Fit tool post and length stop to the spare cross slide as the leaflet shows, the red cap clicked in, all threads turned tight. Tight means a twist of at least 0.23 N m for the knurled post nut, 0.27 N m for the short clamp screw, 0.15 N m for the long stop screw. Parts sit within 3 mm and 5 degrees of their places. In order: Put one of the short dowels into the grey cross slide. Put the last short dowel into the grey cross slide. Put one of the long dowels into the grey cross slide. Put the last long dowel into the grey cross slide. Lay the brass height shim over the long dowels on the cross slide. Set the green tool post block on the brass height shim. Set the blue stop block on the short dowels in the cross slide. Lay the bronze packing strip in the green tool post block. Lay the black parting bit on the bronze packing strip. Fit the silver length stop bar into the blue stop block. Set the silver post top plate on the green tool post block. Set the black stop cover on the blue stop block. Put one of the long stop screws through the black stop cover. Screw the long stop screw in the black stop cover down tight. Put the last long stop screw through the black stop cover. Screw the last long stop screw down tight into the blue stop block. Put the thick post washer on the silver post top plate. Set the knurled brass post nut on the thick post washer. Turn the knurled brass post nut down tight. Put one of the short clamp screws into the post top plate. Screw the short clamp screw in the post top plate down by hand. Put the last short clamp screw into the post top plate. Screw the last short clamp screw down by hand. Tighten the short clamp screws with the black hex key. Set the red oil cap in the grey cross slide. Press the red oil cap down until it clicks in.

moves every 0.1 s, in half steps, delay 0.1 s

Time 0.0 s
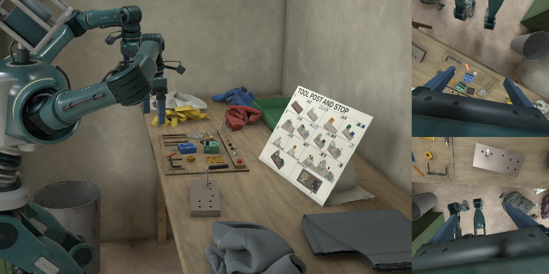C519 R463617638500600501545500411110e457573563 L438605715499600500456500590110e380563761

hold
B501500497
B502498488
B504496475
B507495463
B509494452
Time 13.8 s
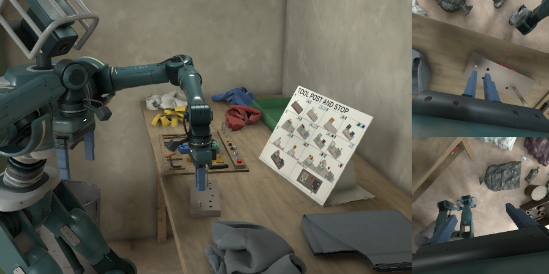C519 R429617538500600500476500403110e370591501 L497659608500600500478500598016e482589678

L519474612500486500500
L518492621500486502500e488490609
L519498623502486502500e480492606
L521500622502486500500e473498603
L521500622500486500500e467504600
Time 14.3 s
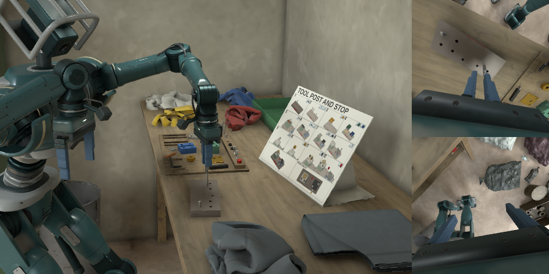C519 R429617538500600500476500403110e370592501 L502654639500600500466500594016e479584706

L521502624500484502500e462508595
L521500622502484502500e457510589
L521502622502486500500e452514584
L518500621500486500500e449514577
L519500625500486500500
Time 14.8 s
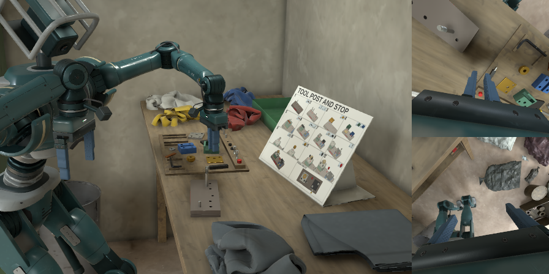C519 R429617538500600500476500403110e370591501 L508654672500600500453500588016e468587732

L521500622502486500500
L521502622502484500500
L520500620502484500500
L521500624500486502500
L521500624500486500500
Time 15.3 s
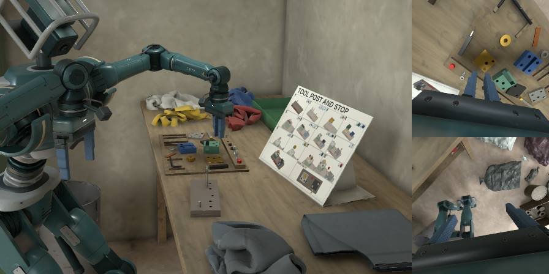C519 R429617538500600500476500403110e370592501 L514654705500600500441500581016e454592748

L519500625502486500500e469508523
L518500621502486500500
L520504620502484500500
L520514620502484500500
L518528606500488500500
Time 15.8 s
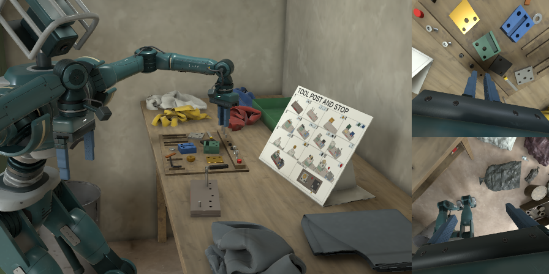C519 R429617538500600500476500403110e370591501 L519655738500600500431499572016e446595754

L513548585500490500500
L510556553502494500500
L506548525
L503530506
L500514500
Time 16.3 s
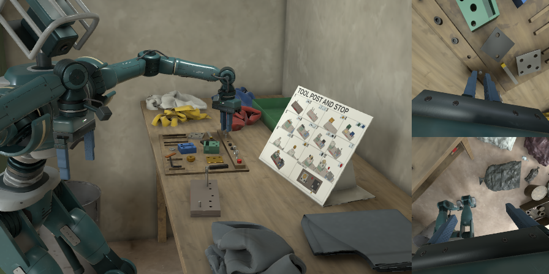C519 R429617538500600500476500403110e370591501 L522667755499600500426499568016e448598753

hold
hold
hold
L500510500500498500503
L500522500
L500522500500500500500
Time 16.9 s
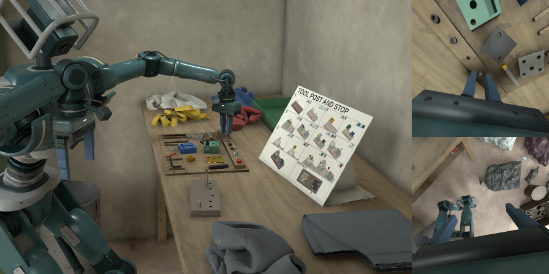C519 R429617538500600500476500403110e370591501 L522669755500600501426499567019e448599753

L502514500
L500506500
hold
hold
L500500500500500500480
hold
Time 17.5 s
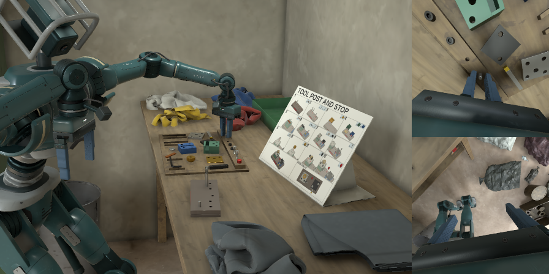C519 R429617538500600500476500403110e370591501 L522672755500600501426499567019e449600753

hold
hold
hold
hold
L500496500
L500482500
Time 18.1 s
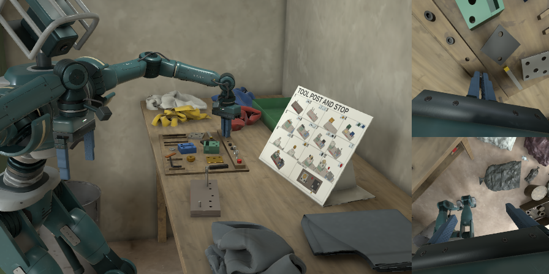C519 R429617538500600500476500403110e370591501 L522672755500600501426499567006e449600753

L500466498
L499450492e492484503
L497440482e492480503
L495440454
L491450427500502500500
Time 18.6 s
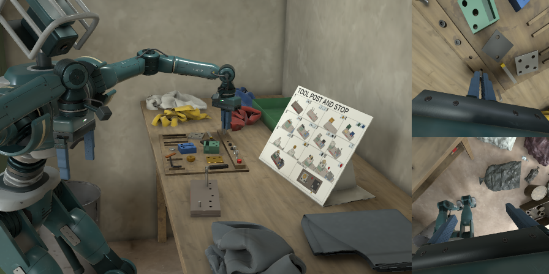C519 R429617538500600500476500403110e370591501 L522661753500600501426499567006e447597754

L489466401
L487484389500502500500
L486494383498504500500
L486498385
L486500383498502500500e533480475
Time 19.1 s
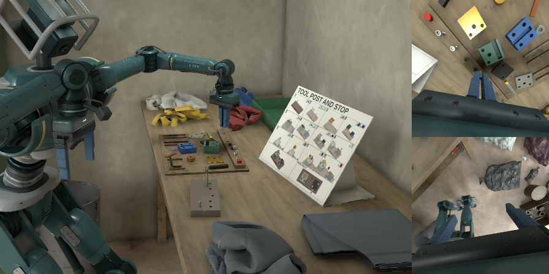C519 R429617538500600500476500403110e370592501 L518654727500600501427499569006e448595753

L486500383
L488500382500504500500
L486502381
L486500383498504500500
L486498385e546480446
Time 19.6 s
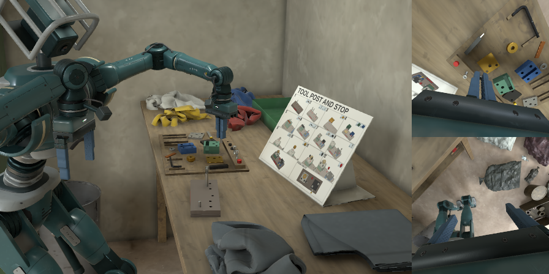C519 R429617538500600500476500403110e370592501 L515654695500600501429499571006e458590744

L486500385498502500500e549478436
L486500383500502500500
L486500383500504500500
L486498383
L486500383
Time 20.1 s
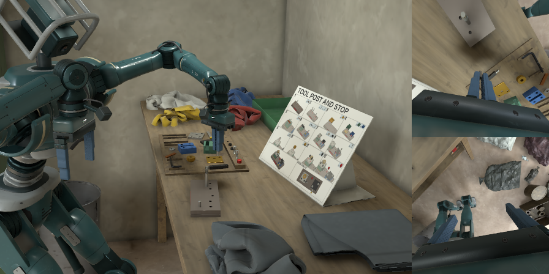C519 R429617538500600500476500403110e370592501 L511654664500600501431499572006e471586726

L486500385498502500500e533490410
L486500385498504500500
L486500385500504498500
L486512385
L488524393500502500500
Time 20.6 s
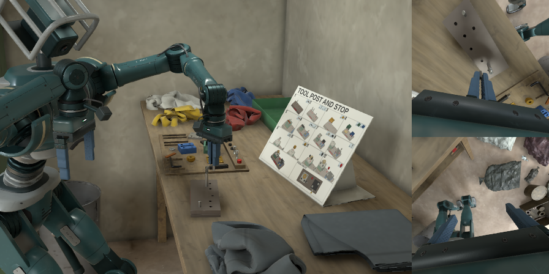C519 R429617538500600500476500403110e370592501 L507654632500600501433499574006e480584701

L491542416498502500500
L493558442498502498500
L498554472
L500538490
L500520500
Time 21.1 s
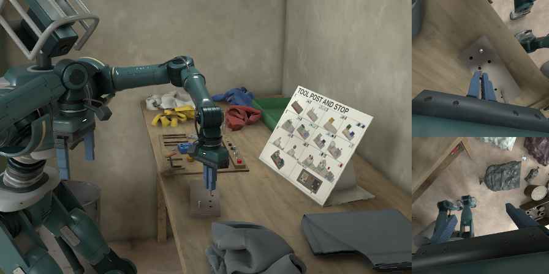C519 R429617538500600500476500403110e370592501 L504665612500600501434499575006e482591682

hold
hold
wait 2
L502502500
L502504500
L502508500
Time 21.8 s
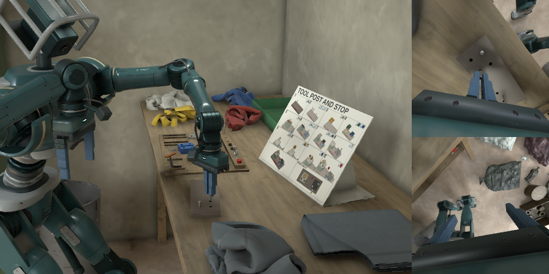C519 R429617538500600500476500403110e370592501 L504668612500600500434500575006e483593682

L500510500
L500512500
L500514500
L500514500
L500512500
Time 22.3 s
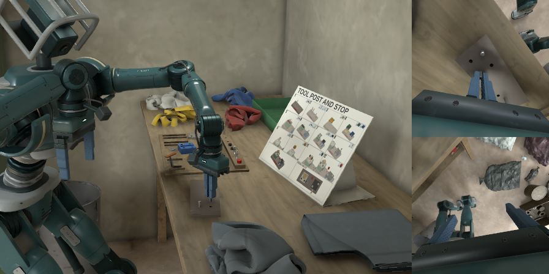C519 R429617538500600500476500403110e370592501 L504670612500600500434500575006e483594681

hold
hold
L500502500500500500510
hold
hold
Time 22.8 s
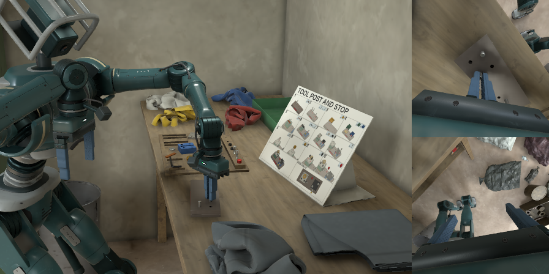C519 R429617538500600500476500403110e370592501 L504672612500600500434500575006e483595681

hold
L500496500
L500484500
L500466500e498476500
L501448504
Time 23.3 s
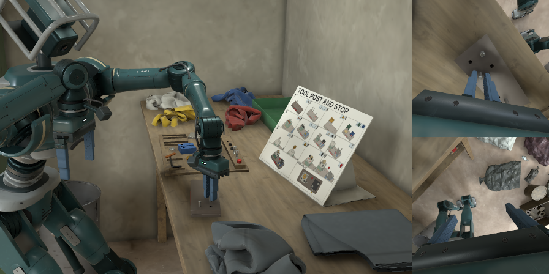C519 R429617538500600500476500403110e370592501 L504671612500600500434500575016e483594681

L502438516500498500500
L504434542500494502500
L507436572500492502500
L509454598500490500500
L511478614500486500500
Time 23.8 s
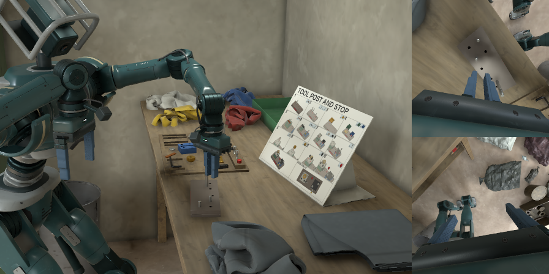C519 R429617538500600500476500403110e370592501 L505655621500600500431500573016e481585691

L512494622500484500500e476492607
L513500623500486502500e471496600
L512500622502486502500
L513502623502486500500
L513502625500486500500
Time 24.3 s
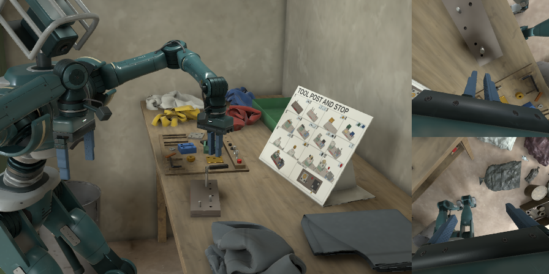C519 R429617538500600500476500403110e370592501 L509652653500600500422500563016e475583719

L511500624500484500500
L513500623502484500500e448512573
L513500623502486502500e447512565
L512500622500486502500e450516556
L513500623500486500500
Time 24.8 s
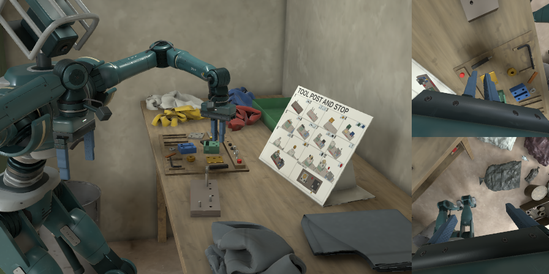C519 R429617538500600500476500403110e370592501 L512652686500600500414500552016e461588741

L513502623502486500500
L512502622502484500500
L513500623500484500500
L511500624500486500500
L512500622502486500500
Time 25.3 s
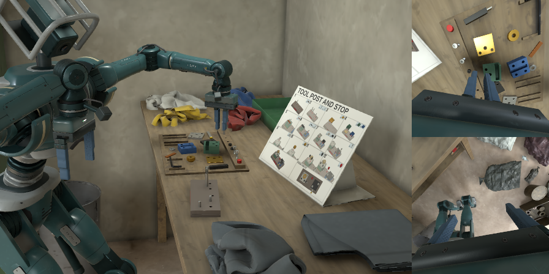C519 R429617538500600500476500403110e370592501 L516652720500600500408500539016e448594753

L512500622502486500500
L513504623500486500500e489502506
L512510620500486500500e500498500
L512522605502486500500e511502494
L509536586502490500500e515506492
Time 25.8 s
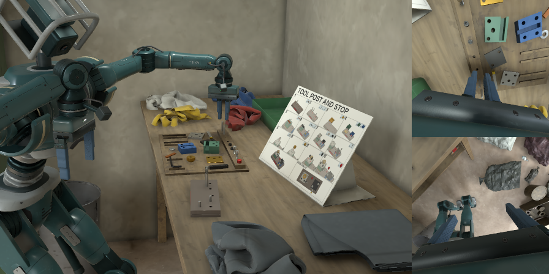C519 R429616538500600500476500403110e370591501 L519653753500600499404500527016e444596755

L506540554502494500500e513506492
L504534524
L503520504
hold
hold
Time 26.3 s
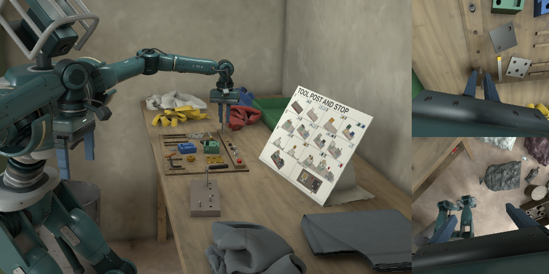C519 R429617538500600500476500403110e370592501 L520661766500600500402500522016e447597754

hold
L500516500500500500503
L500530500
L500528500
L500516500
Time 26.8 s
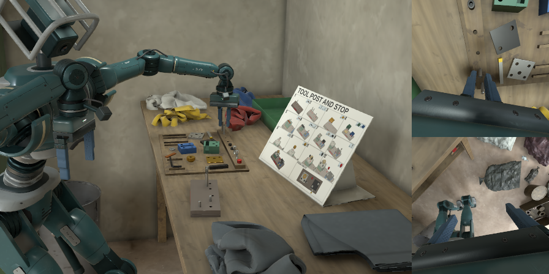C519 R429617538500600500476500403110e370592501 L520665766499600500402499522019e447598754

L500508500
L500502500
hold
hold
L500500500500498500481
hold
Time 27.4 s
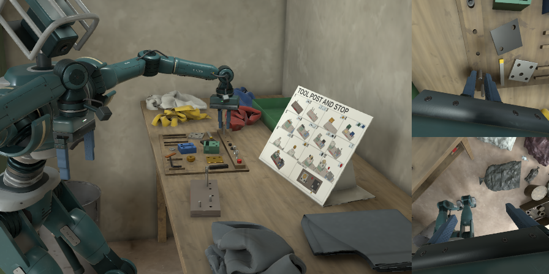C519 R429617538500600500476500403110e370592501 L520667766500600500402500522019e447598753

L500500500500500500500
hold
hold
hold
L500490500
L500474500
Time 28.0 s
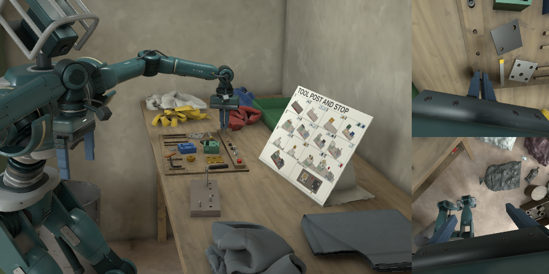C519 R429617538500600500476500403110e370592501 L520667766500600500402500521006e447598753

L500454500
L500438500
L498422490
L496406476500496500500
L494408450500494500500
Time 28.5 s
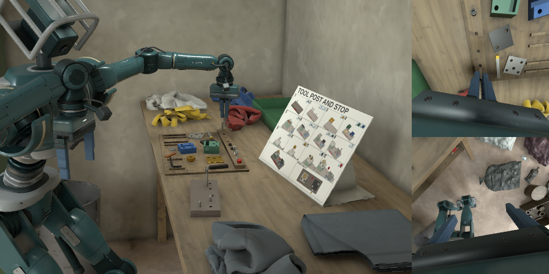C519 R429617538500600500476500403110e370592501 L520653765500600500402500521006e446596754

L490426421500490502500
L489454399500486502500e494486501
L488480384500486500500e498486498
L487496375498484500500
L485500375498484500500
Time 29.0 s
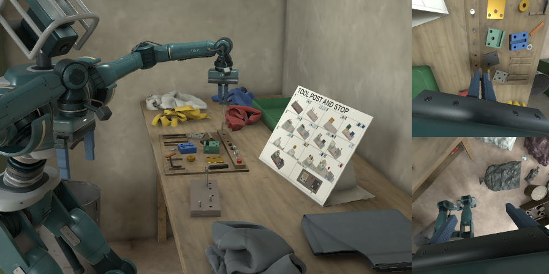C519 R429617538500600500476500403110e370592501 L518636743500600501401500511006e444591755

L485500377498484500500
L485502375498484500500
L487500375498484500500
L487500373498484500500e541472463
L487500375498484500500e544468457
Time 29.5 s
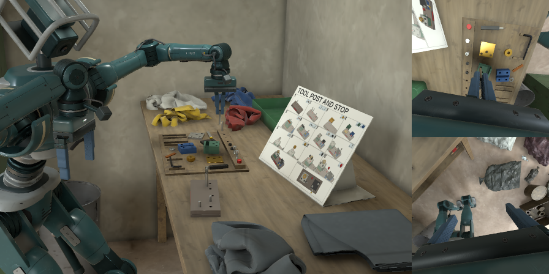C519 R429617538500600500476500403110e370592501 L514636710500600501400500496006e450588750

L487500375498484500500e547472450
L485502377500484500500e550470440
L485500377500484500500
L485498377498484500500
L487500375498484500500
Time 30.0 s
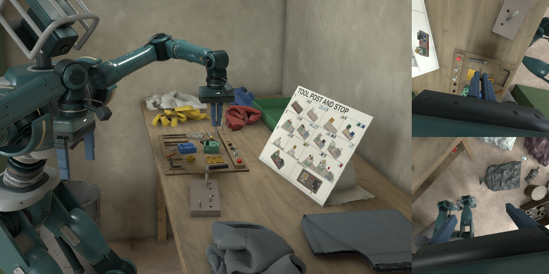C519 R429617538500600500476500403110e370592501 L510636676499600501402500481006e463580735

L487504377500484498500
L485510377500484498500e538482407
L487530391498486500500e533494412
L490560408498488500500
L494584436498492500500
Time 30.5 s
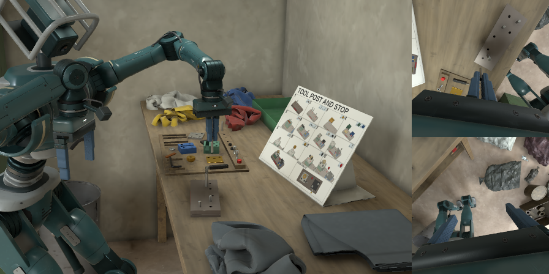C519 R429617538500600500476500403110e370592501 L506639643500600501405500468006e475576711

L497594466
L500584488
L500562498
L500536502
hold
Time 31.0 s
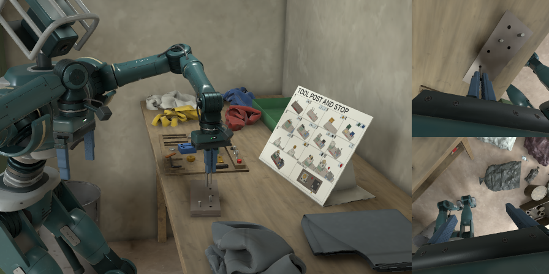C519 R429617538500600500476500403110e370592501 L505660634499600500407499464006e480585702

L502502500
hold
hold
L500502500
L500506502
L500508502
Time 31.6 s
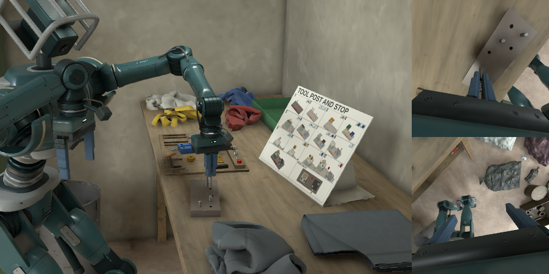C519 R429617538500600500476500403110e370592501 L505663634499600500407499464006e480586702

L500510500
L500512500
L500514500
L500512500
L500510500
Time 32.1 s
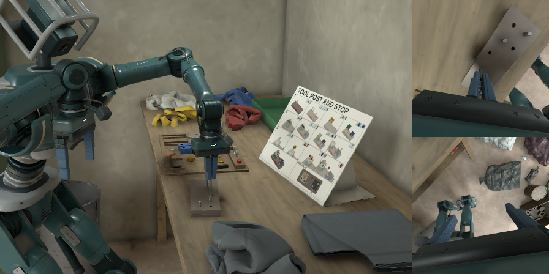C519 R429617538500600500476500403110e370592501 L505665634499600500407499464006e481587702

L500506500
hold
hold
L500502500500498500510
hold
hold
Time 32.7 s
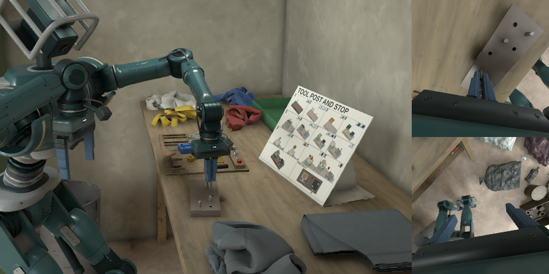C519 R429617538500600500476500403110e370592501 L505667634499600500407499464008e481588702

hold
L500490500
L500470500e496478501
L501448504
L502436510
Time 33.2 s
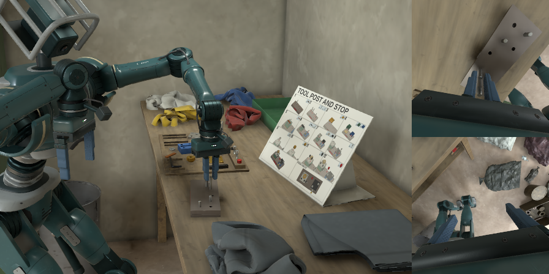C519 R429616538500600500476500403110e370591501 L505664634499600500407499463016e480586702

L503432530500502500500
L504432556500504500500
L507448584500504500500
L510470606500504500500
L512490616502506502500
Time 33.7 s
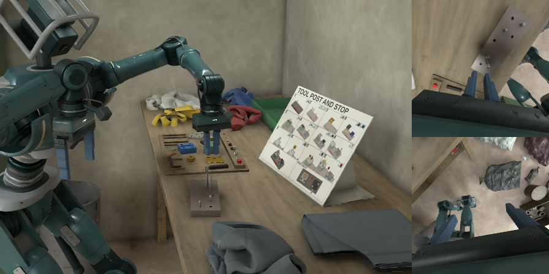C519 R429617538500600500476500403110e370591501 L506647646500600500406500465016e475579714

L512498620502506502500e454508586
L512500620500506500500
L510500620500506500500
L510500620502506500500
L512500618502506500500
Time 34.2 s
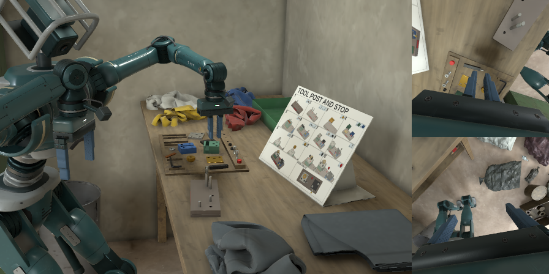C519 R429617538500600500476500403110e370592501 L509646678500600499404499471016e463583737

L512500616500504502500
L512502620500504502500
L512502620502506500500e453520539
L512500620502506500500e456516533
L512500618500506500500e463516526
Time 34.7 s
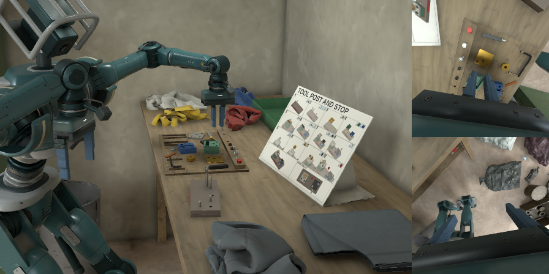C519 R429617538500600500476500403110e370592501 L512646710499600500403499476016e449590751

L510500620500506500500
L510500618502506500500
L512500618502506500500
L512502620502506500500
L512502620
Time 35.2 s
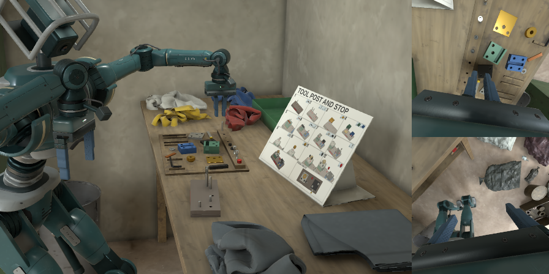C519 R429617538500600500476500403110e370592501 L515646742500600499402499481016e442595756

L512508616500506500500
L511520612
L510538594502504500500
L508558568502504500500
L506562540502504500500e524504486
